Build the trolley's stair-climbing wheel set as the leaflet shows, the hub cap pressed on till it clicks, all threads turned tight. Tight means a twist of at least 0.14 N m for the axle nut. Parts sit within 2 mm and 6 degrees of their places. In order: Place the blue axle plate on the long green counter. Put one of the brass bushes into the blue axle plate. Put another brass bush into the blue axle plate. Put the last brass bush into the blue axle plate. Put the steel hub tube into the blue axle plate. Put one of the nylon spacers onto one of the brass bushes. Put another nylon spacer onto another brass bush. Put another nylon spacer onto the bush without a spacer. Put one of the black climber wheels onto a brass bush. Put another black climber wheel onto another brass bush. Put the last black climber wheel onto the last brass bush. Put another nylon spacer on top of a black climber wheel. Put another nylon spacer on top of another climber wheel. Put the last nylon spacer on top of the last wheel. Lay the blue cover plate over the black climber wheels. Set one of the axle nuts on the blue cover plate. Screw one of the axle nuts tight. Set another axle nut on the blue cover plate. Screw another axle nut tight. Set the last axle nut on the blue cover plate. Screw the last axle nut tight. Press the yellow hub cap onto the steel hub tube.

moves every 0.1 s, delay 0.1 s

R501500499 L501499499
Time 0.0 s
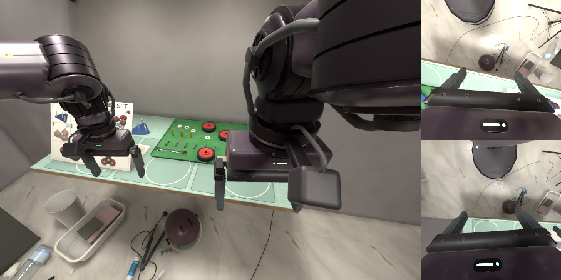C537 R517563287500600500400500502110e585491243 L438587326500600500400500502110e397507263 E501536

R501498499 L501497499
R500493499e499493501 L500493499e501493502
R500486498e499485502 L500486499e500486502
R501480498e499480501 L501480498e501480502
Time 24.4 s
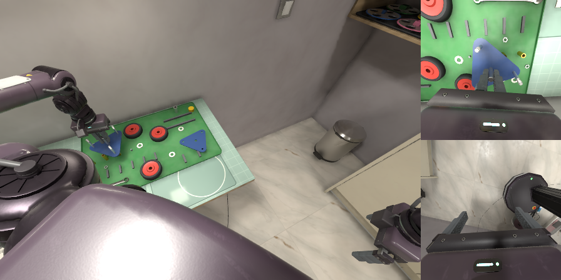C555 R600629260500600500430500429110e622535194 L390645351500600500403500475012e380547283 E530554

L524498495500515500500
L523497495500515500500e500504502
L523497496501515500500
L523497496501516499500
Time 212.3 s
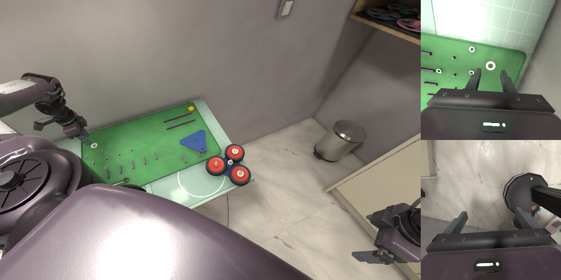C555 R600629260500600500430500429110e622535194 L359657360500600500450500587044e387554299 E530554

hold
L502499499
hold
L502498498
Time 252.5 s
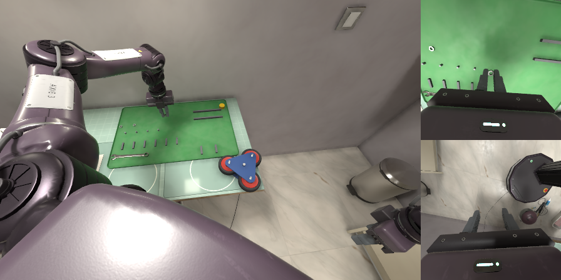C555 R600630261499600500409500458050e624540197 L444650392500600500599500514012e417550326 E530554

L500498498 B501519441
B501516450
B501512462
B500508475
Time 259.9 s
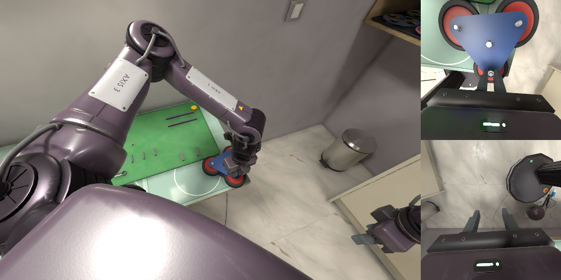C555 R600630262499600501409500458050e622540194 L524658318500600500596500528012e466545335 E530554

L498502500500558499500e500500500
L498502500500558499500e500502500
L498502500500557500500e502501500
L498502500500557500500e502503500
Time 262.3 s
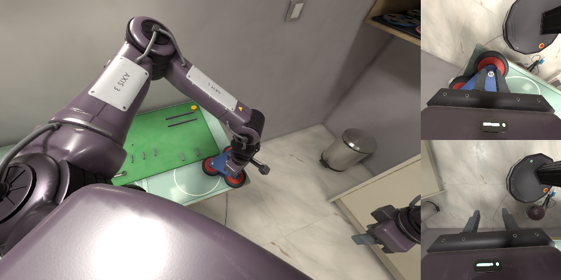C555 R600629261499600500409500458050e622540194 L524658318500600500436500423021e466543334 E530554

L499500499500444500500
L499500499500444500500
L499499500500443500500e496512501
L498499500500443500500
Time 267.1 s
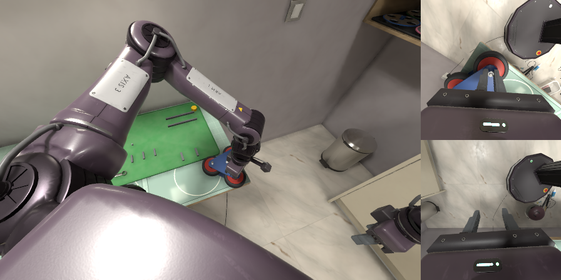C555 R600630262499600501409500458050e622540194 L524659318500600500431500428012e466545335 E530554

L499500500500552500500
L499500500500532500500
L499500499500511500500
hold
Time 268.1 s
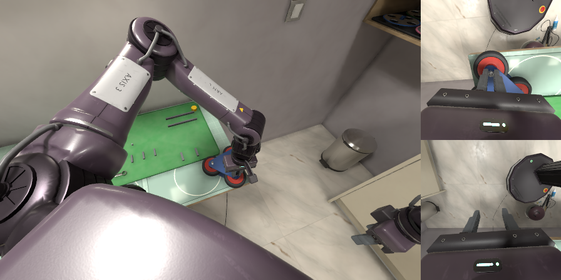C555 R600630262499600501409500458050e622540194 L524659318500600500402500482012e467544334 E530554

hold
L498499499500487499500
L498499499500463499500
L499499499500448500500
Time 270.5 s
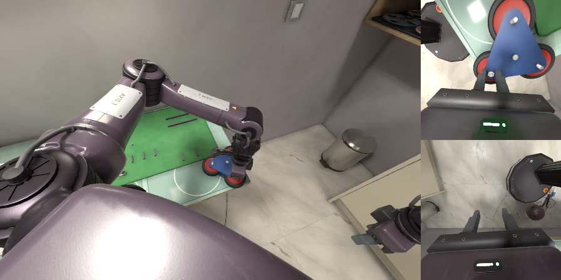C555 R600630261499600500409500458050e622540194 L524659318500600500512500599021e457563335 E530554

L499499499500443500500e501500500
L499499499500456500479
L499500500500480500500
L498500500
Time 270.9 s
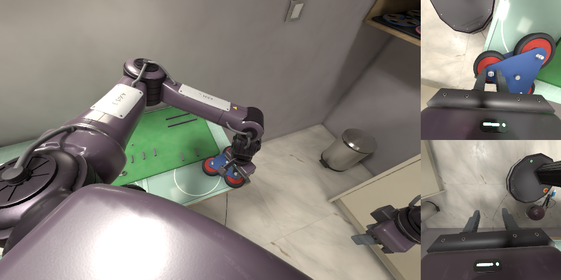C555 R600630261499600500409500458050e622540194 L524659318500600500438500578021e457564335 E530554

hold
hold
hold
L498499499500513500500
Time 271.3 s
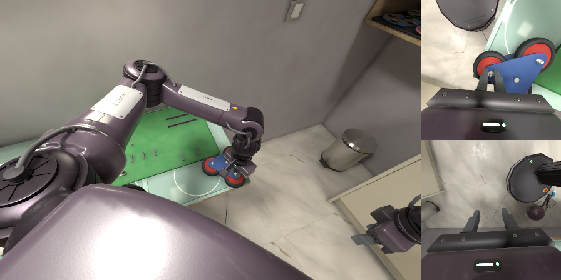C555 R600630261499600500409500458050e622540194 L524659318500600500435500576012e457564335 E530554

L498499499500536500500e504491501
L498499499500552500500
L498499500500556500500e507485501
L498499500500556500500
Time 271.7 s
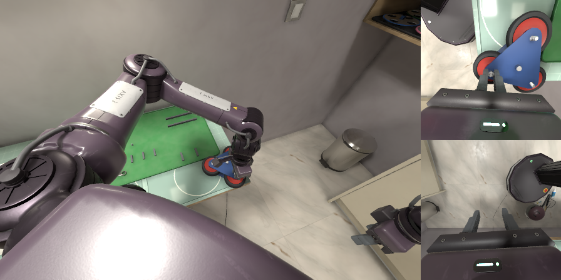C555 R600630261499600500409500458050e622540194 L524659318500600500488500599012e458561336 E530554

L498499500500556500500
L498499500500557500500
L499499500500557500500e510487499
L499499500501556500500
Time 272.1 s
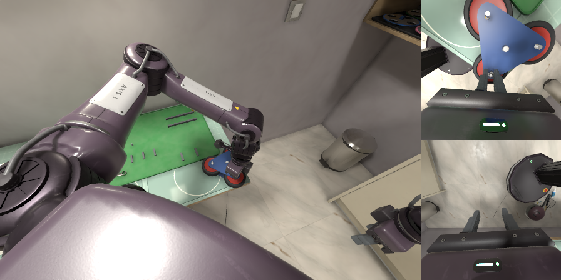C555 R600630261499600500409500458050e622540194 L524659318500600500568500573012e460555336 E530554

L499499500501556500500e509484499
L499499500500556500500
L499499500500557500500
L499499500500557499500
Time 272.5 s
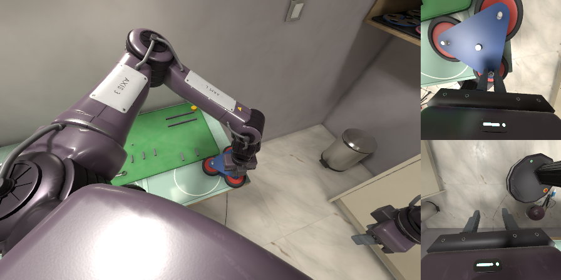C555 R600630262499600500409500458050e622540194 L524659318500600500600500495012e464549335 E530554

L499499500500556499500e506493498
L499499500500556499500e503499499
L499499500500557499500e500499500
L499499500500556499500e500502500
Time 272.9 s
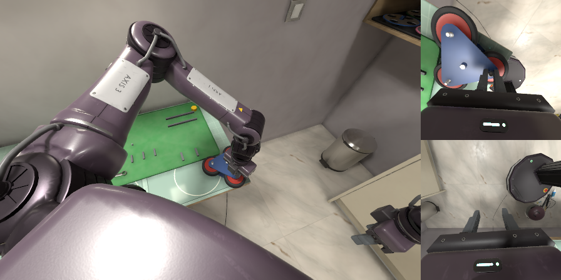C555 R600630262499600500409500458050e622540194 L524659318500600500560500420012e466545335 E530554

L499499500500556499500e500501500
L499499500500556499500e500502500
L499499500500557500500e501502500
L499499500500557500500e501500500
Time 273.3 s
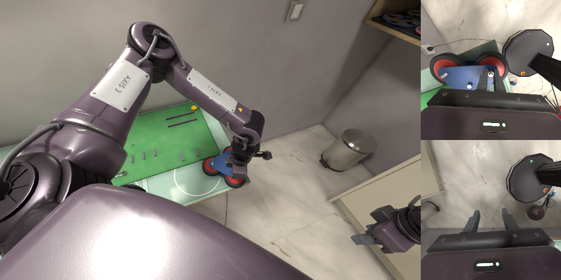C555 R600630261499600500409500458050e622540194 L524659318500600500478500402012e466546335 E530554

L499499500500556499500e499501500
L499499499500556499500e502499499
L499499499500556500500
L499499499500544500510
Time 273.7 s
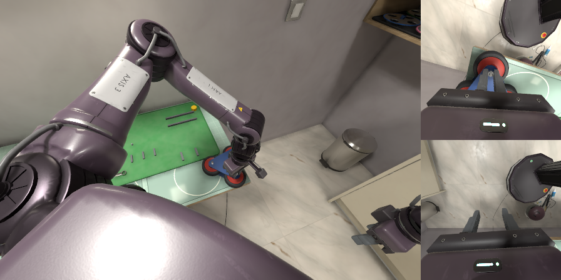C555 R600629261499600500409500458050e622540194 L524659318500600500411500454012e466545335 E530554

L499499499500521500509
hold
hold
hold
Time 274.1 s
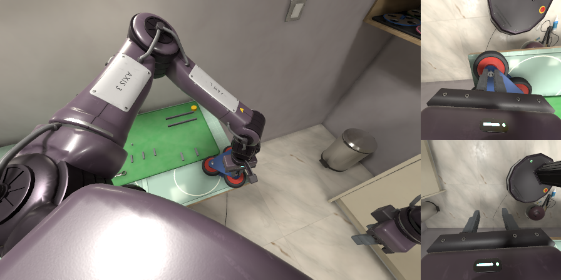C555 R600629261499600500409500458050e622540194 L524659318500600500402500482020e468542334 E530554

hold
L499500500500487500500
L499500500500464500500
L498500500500448499500
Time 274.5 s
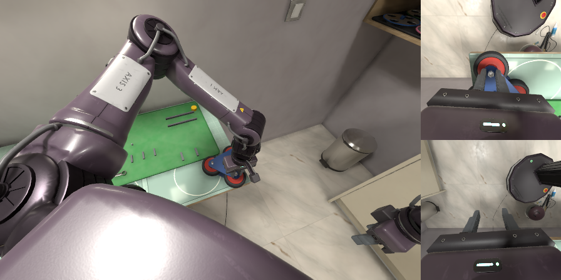C555 R600629261499600501409500458050e622540194 L524659318500600500406500466021e468543334 E530554

L498500500500444500500
L498500499500444500500
L499499499500443500500
L499499500500443500500
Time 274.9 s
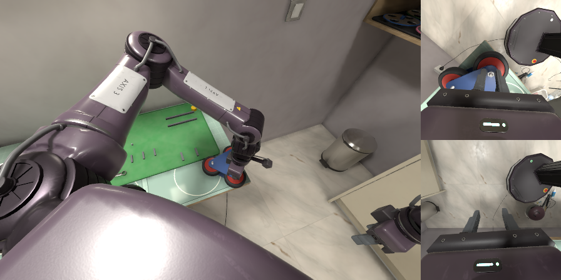C555 R600629261499600500409500458050e622540194 L524659318500600500464500407021e463550335 E530554

L499500500501444500500e497513500
L499500499500444500500
L499499500500444500500
L498500500500444500500
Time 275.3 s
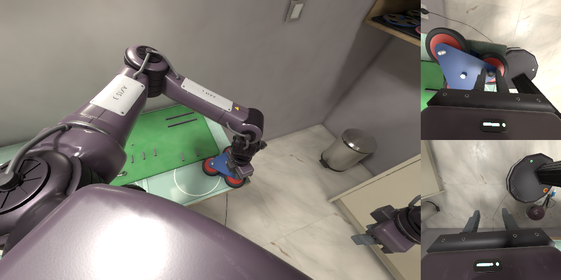C555 R600630261499600500409500458050e622540194 L524659318500600500549500413021e460556336 E530554

L498500500500444500500e497512499
L498500499500443500500
L499499500500443500500
L499500500500444500500e500506499
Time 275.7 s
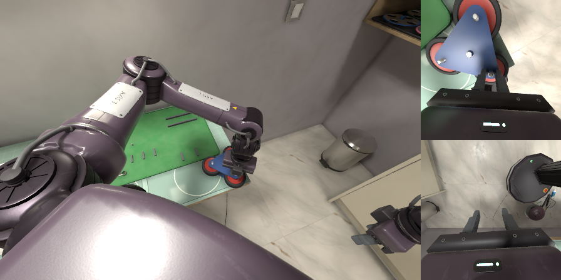C555 R600630261499600500409500458050e622540194 L524659318500600500598500481021e458562336 E530554

L499500499500444500500e503498500
L499499499500444500500
L500499499500444500500e502499500
L499500500500443500500
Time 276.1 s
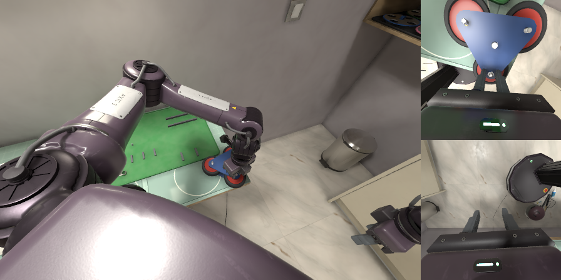C555 R600630261499600500409500458050e622540194 L524659318500600500578500563021e457564335 E530554

L499499500500443500500e503498500
L498500499500444500500
L499499500500444500500e502499500
L498500500500443500500e503498500
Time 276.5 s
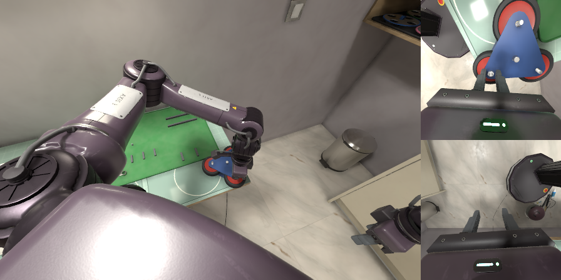C555 R600630261499600500409500458050e622540194 L524659318500600500502500600021e457564335 E530554

L499499500500444500500
L499499499499457500479
L498500499500480500500
L498500499500495500500
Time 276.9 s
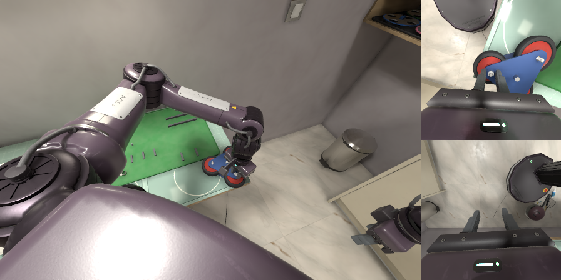C555 R600630261499600500409500458050e622540194 L524659318500600500436500577021e457565335 E530554

hold
hold
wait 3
L499499500500525500500e504493501
L499499500500549500500
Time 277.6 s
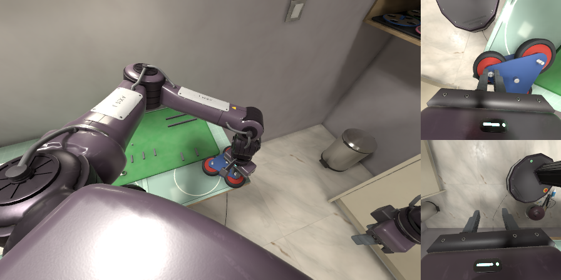C555 R600630261499600500409500458050e622540194 L524659318500600500435500576012e457566335 E530554

L499499500500555499500e506488501
L499499500500556499500
L499499500500557500500
L499499500500556500500e509486500
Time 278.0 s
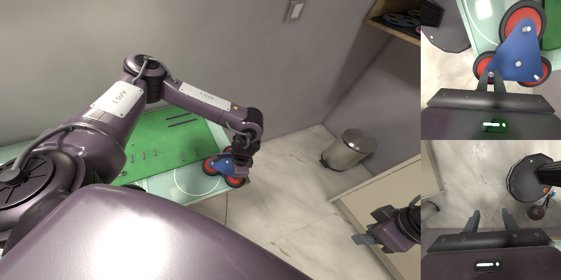C555 R600630262499600501409500458050e622540194 L524659318500600500509500600012e458561336 E530554

L499499500500556500500
L499499500500557500500
L499499500500556499500e508485500
L499499500500556499500
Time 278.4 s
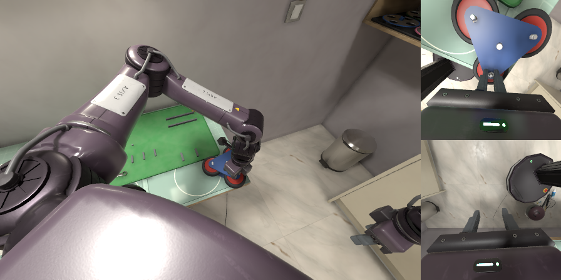C555 R600631261499600500409500458050e622540194 L524660318500600500582501557012e461556336 E530554

L499499499500557500500
L499499499500557500500
L499499499500557500500e509485498
L499499499500557500500e508490498
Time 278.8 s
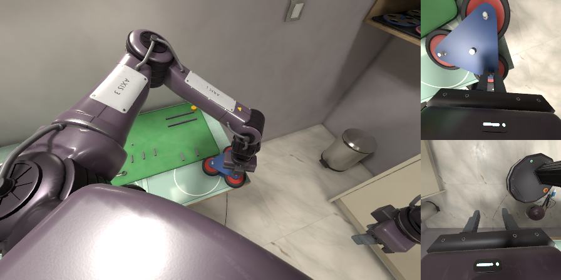C555 R600629262499600501409500458050e622540194 L524659318500600500597500474012e465548335 E530554

L499499499500557500500
L499500499500557500500e501500500
L498500500500556500500e500503500
L498500500500557500500e500503500
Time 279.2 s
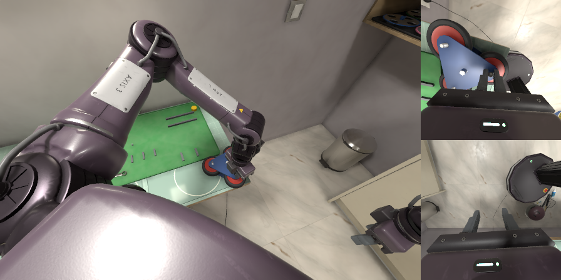C555 R600630261499600500409500458050e622540194 L524660318500600500542500409012e466545335 E530554

L498500500500557500500e500503500
L498500500500556500500e501500500
L498500500500556500500e501501500
L499500500500557500500e501500500
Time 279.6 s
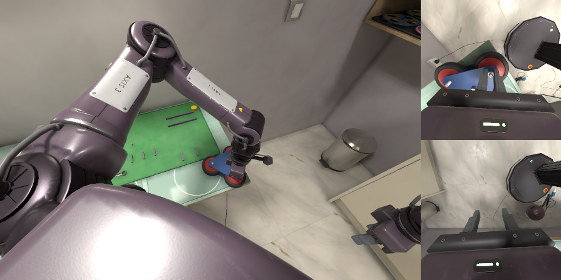C555 R600630262499600501409500458050e622540194 L524659318500600500458500409012e466545335 E530554

L499500500500557500500e501502500
L499500500500553500510
L499500500500532500509
L499500500500511500500
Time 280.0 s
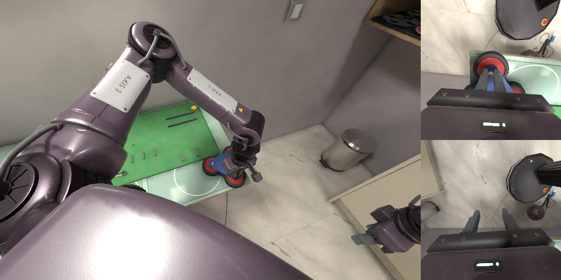C555 R600630262499600501409500458050e622540194 L524659318500600500404500472012e467545335 E530554

hold
hold
hold
L498500500500496500500
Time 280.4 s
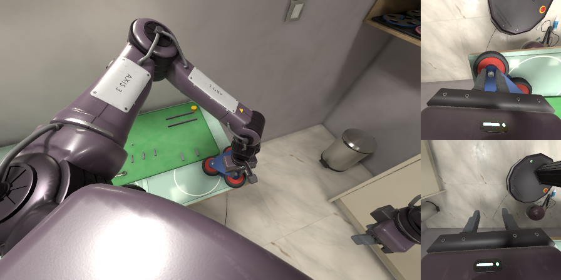C555 R600630262499600500409500458050e622540194 L524659318500600500402500482021e467544334 E530554

L498500500500475500500
L498500500500454500500
L499500500500445500500
L499500500500443500500
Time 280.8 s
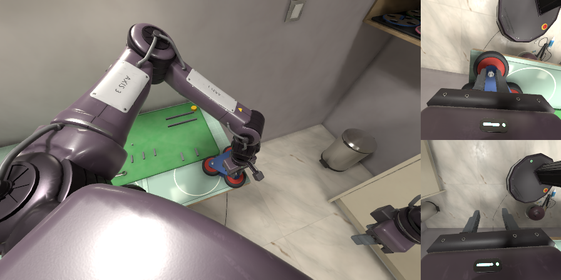C555 R600630262499600500409500458050e622540194 L524659318500600500415500448021e465547335 E530554

L499500499500443500500
L498500499500444500500
L498500500500444500500
L499500499500444500500
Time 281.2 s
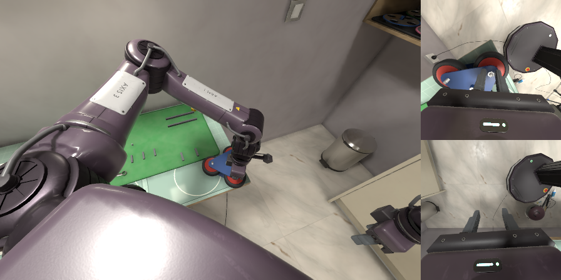C555 R600630261499600500409500458050e622540194 L524659318500600500485500401021e461554336 E530554

L499500499500443500500e498513499
L499500500500443500500
L498500500500444500500
L498500499500444500500
